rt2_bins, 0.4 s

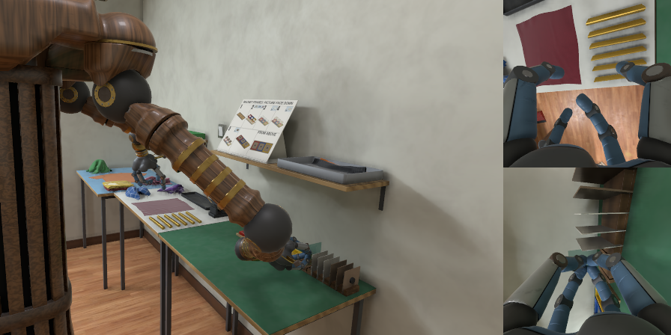R 770 -262 82, 96 -13 -26, -9 72 -69, 4, tips 0 -12 178, 12 -1 177, -1 12 178, -12 1 178. L 543 628 195, 30 17 -94, 49 -87 0, 123, tips 0 83 179, 70 0 179, 0 -60 179, 13 0 156. Base. Camera -209 -1042 627, 65 74 -17, 76 -65 5

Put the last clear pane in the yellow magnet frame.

0 127 161 146 94 145 138 255 128 128 128 128 128 128 128 128 128 128 128 128 128 128 128 128 128 128 94 128 128 128 128 128 128 128 128 128 128 128 128 128 128 128
